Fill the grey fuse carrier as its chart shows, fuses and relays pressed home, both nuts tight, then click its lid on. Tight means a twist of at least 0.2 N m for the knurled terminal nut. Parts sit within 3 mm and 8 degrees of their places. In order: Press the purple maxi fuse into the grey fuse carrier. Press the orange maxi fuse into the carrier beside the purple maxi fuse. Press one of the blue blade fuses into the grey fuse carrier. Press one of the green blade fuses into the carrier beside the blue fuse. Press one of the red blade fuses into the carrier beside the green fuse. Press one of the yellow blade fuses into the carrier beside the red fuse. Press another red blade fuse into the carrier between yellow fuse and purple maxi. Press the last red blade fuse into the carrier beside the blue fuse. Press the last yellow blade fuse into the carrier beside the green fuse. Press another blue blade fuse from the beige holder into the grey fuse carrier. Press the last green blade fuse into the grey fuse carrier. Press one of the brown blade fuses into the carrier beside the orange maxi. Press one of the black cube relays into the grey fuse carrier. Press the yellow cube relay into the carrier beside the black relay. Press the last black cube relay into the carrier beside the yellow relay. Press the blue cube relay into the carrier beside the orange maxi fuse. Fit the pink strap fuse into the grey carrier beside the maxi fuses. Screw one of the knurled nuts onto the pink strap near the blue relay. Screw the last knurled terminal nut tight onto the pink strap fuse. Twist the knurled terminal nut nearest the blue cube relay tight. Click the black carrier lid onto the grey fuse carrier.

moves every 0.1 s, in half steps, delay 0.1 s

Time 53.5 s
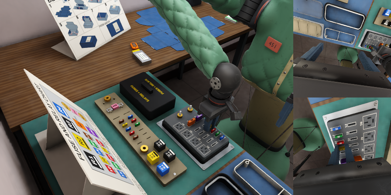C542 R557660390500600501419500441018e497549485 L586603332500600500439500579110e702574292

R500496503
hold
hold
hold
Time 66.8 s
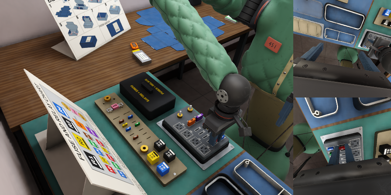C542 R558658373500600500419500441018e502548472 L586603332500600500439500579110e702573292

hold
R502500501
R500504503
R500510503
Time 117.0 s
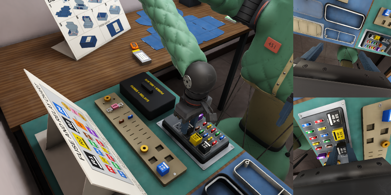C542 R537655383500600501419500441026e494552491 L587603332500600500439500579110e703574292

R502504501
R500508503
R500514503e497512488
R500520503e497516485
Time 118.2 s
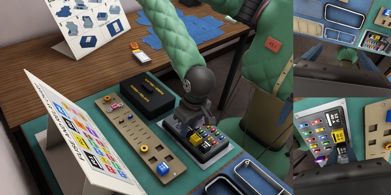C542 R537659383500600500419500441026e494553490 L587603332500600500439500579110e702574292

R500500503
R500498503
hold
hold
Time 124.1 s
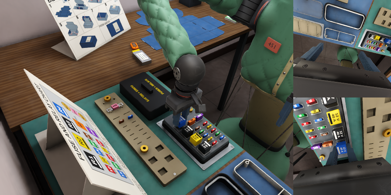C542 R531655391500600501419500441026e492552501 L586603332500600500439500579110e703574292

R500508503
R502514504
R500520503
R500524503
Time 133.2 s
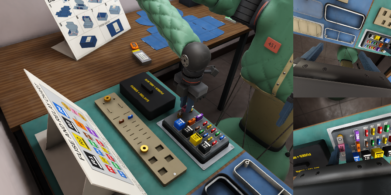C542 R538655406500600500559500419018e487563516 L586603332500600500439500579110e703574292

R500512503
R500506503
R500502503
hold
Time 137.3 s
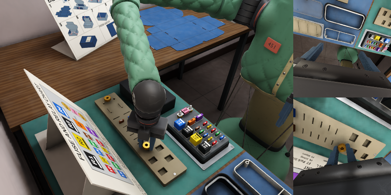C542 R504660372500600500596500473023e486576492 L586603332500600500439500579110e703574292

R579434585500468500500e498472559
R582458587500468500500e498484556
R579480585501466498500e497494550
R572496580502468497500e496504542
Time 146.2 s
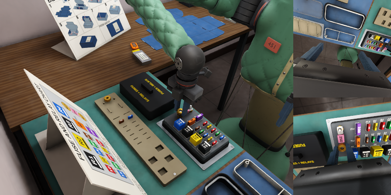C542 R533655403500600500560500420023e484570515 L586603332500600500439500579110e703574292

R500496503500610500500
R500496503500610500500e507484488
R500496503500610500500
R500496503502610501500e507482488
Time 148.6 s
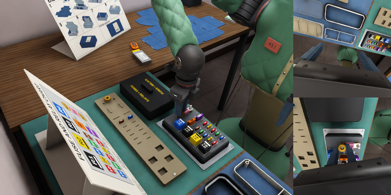C542 R533655403500600500565500576023e499537507 L586603332500600500439500579110e703574292

R499496502500466500510e492516491
R500496503500432500506
R500496503500410500500
R500496503500394500500e475546503
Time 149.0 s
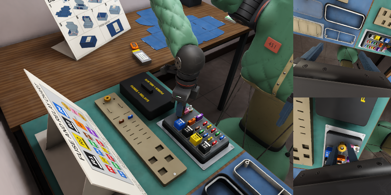C542 R533655403500600500538500593029e498539508 L586603332500600500439500579110e703574292

R500496503500388500500
R500496503500390500500e478542503
R500498503500390500500
R500496503500388500500e482540501
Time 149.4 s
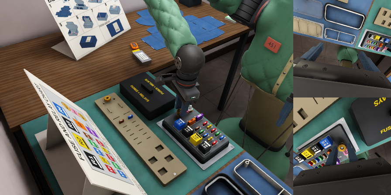C542 R533654403500600500458500591029e494547511 L586603332500600500439500579110e703574292

R500498503500386500500
R500496503500388500500e484536501
R500498503498386499500
R500496503498386499500e487534500
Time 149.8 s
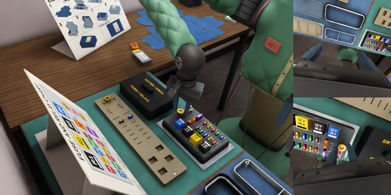C542 R533654403500600500404500529029e490554513 L586603332500600500439500579110e703574292

R500498503500390500500
R500498503500390500500e489530494
R502498501500388500500
R502496501500388500500e488530499
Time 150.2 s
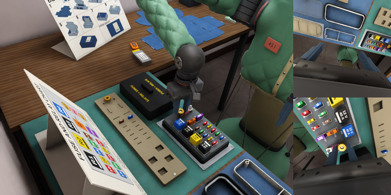C542 R533654403500600500414500449029e488560514 L586603332500600500439500579110e703574292

R500498503500388500500
R499498502500390500500e491528496
R499498502500388500500
R500500503500388500500e492526497
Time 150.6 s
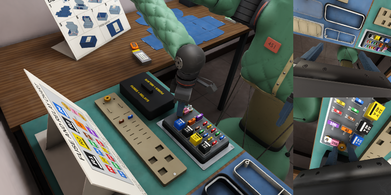C542 R533654403499600500480500402029e486565515 L586603332500600500439500579110e703574292

R500500503501388498500
R502498501500390500500e492524497
R502500501500388500500
R502498501500388500500e492522497
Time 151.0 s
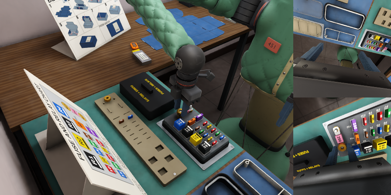C542 R533655403500600500559500419029e485570515 L586603332500600500439500579110e703574292

R500498503500386500500
R500498503500392500500e494520498
R500500503500402500500
R502498501500436500500
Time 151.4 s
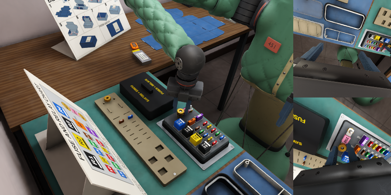C542 R533655403500600500599500487029e484574516 L586603332500600500439500579110e703574292

R500498503500476500500
hold
R500498503
R502498501500504500489
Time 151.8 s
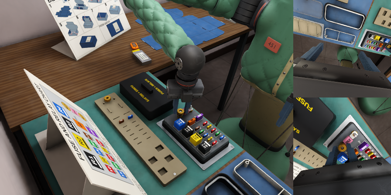C542 R533655403500600500600500507029e483575516 L586603332500600500439500579110e703574292

R500498503500530500500
R500498503500560500500e501492496
R500498503500586500500
R500498503500604500500e503488492
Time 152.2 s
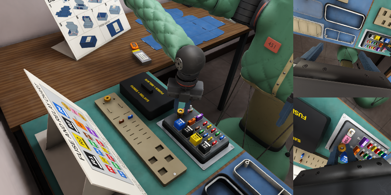C542 R533655403500600500597500477023e483574516 L586603332500600500439500579110e703574292

R500498503500612500492
R500498503500610500500e503486492
R500498503500610500500
R500498503500614500500e504484491
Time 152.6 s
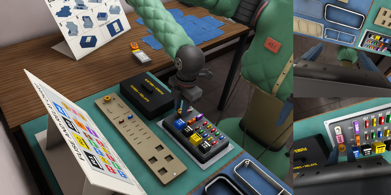C542 R533655403500600500550500413023e484570515 L586603332500600500439500579110e703574292

R500498503500612500500
R500498503500612500500e506484489
R500498503500610500500
R500498503502614501500e506482489
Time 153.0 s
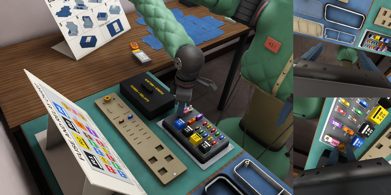C542 R533655403500600500469500405023e486566515 L586603332500600500439500579110e703574292

R500498503502612501500
R500498503500614500500e507480490
R500498503500614500500
R500498503500612500500e508480486
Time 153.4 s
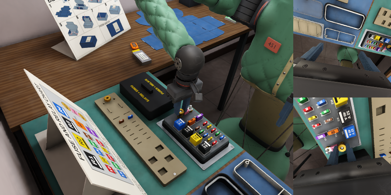C542 R533655403500600500408500460023e487561514 L586603332500600500439500579110e703574292

R500498503500610500500
R500498503502610501500e509478484
R500498503502612501500
R499498502500614500500e512474484
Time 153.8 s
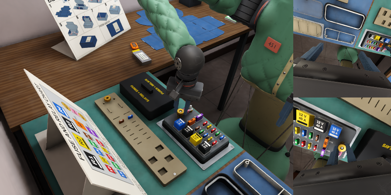C542 R533655403501600500408500540023e489556513 L586603332500600500439500579110e703574292

R499498502500612503500
R499498502500612503500
R499498502502612501500e515472481
R499498502500612500500
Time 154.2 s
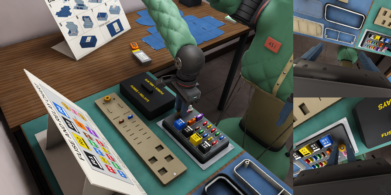C542 R533655403500600500469500595023e492549511 L586603332500600500439500579110e703574292

R499498502502610501500e519468479
R499496502502608501500
R499496502502600501500
R499496502502568501500
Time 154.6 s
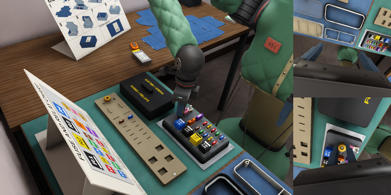C542 R533655403500600500547500588023e497541509 L586603332500600500439500579110e703574292

hold
R499496502500504500500
hold
R500498503500500500500
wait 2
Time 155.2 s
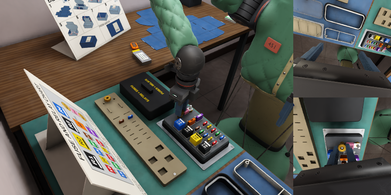C542 R533655403500600500565500576023e498538508 L586603332500600500439500579110e703574292

hold
R500498503500494500510
R500496503500468500506
R499496502500438500500
R499496502500410500500e479538501
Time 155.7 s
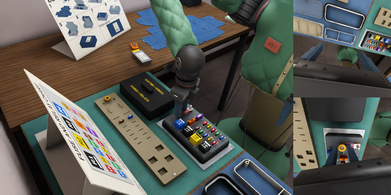C542 R534655403500600500557500582033e498540508 L586603332500600500439500579110e703574292

R500498503500394500500
R502496504500388500500e478542503
R502498504500388500500
R500496503500390500500e482540501
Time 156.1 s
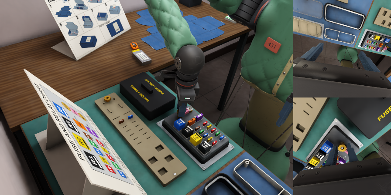C542 R533655403500600500487500599029e494547511 L586603332500600500439500579110e703574292

R500498503498388499500
R500496503498390499500e484538501
R500498503500388500500
R500496503500388500500e487532497
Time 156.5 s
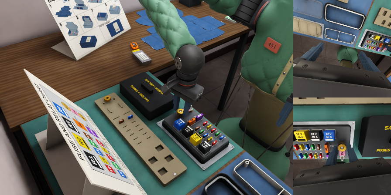C542 R533655403500600500418500558029e490554513 L586603332500600500439500579110e703574292

R500498503500388500500
R500498503500388500500e488530499
R500498503498390499500
R499496502498388499500e491532496
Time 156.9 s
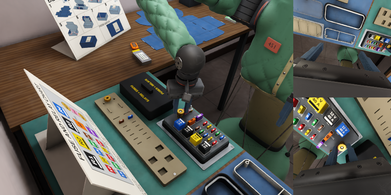C542 R533655403500600500402500479029e488560514 L586603332500600500439500579110e703574292

R500498503500388500500
R502498501500388500500e492526494
R500498503500386500500
R499498502500388500500e491528496
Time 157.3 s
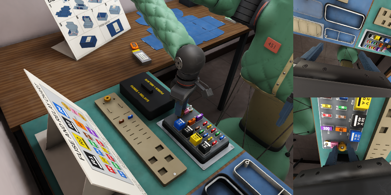C542 R533654403500600500451500413029e486565515 L586603332500600500439500579110e703574292

R500500503500390500500
R502498501500388500500e493526492
R502500501500390500500e495524494
R500498500500388500500
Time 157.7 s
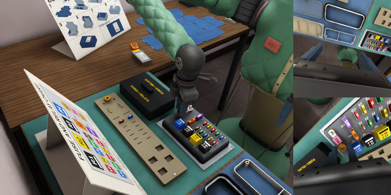C542 R533655403500600500531500405029e485570515 L586603332500600500439500579110e703574292

R500498503500388500500e494524495
R500500503501388498500
R502498501500394500500e495520494
R500500503500404500500
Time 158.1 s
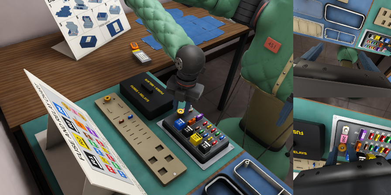C542 R533655403500600500592500460029e483574516 L586603332500600500439500579110e703574292

R500498503500438500500
R500498503500476500500
hold
hold
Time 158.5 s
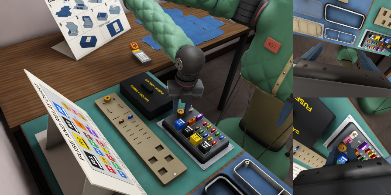C542 R533655403500600500600500506029e483576516 L586603332500600500439500579110e703574292

R500498503500532500489e501494496
R500498503500566500500
R500496503500592500500
R499496502500606500500e502490494
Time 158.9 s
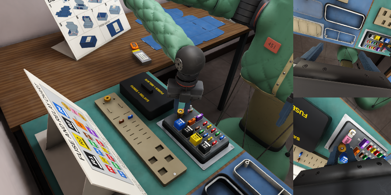C542 R533655403500600500599500483023e483575516 L586603332500600500439500579110e703574292

R499496502499612502500
R499496502499610502492e504484491
R499496502500612500500
R500496503500612500500e504484491
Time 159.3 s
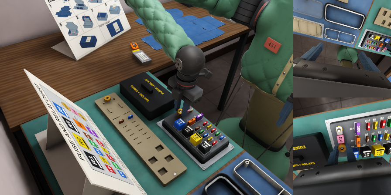C542 R533655403500600500556500417023e484572515 L586603332500600500439500579110e703574292

R500496503499610502500
R500496503499612502500e507484488
R500496503500612500500
R500496503500614500500e507480490
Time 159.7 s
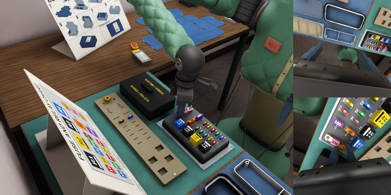C542 R533655403500600500477500403023e485567515 L586603332500600500439500579110e703574292

R500496503500612500500
R500496503502610501500e506480489
R500496503502610501500
R500496503502612501500e507480488
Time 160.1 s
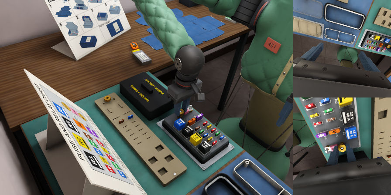C542 R533655403500600500412500452023e487563514 L586603332500600500439500579110e703574292

R500496503500614500500
R500496503500614500500e510476487
R500496503500610500500
R500496503500612500500e511474486
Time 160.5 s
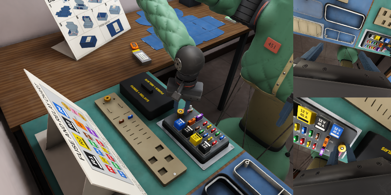C542 R533655403500600500405500532023e489557513 L586603332500600500439500579110e703574292

R500496503500612500500
R500496503502614501500
R500496503502612501500e515472481
R500496503500614500500
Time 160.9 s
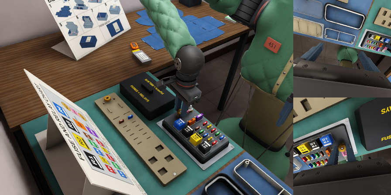C542 R533655403500600500460500592023e492551512 L586603332500600500439500579110e703574292

R500496503500612500500e519468479
R499496502502608501500
R499496502502598501500
R499496502500562500500
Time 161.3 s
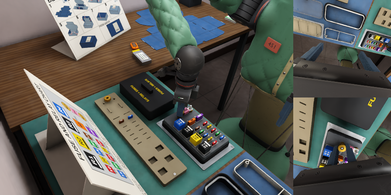C542 R533655403500600500541500591023e496543509 L586603332500600500439500579110e703574292

R499496502500524500500
hold
hold
R500498503500500500500
